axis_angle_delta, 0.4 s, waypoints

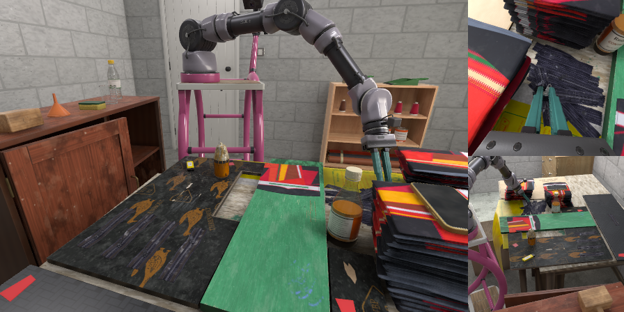R 798 477 65, 55 2 -83, -6 -100 -6, 11. Camera 1418 34 381, -94 2 -35, 2 100 0

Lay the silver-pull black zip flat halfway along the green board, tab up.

position: -0.1 -7.8 12.2; rotation: -0.23 0.04 -0.97 1.4; gripper: 0.9
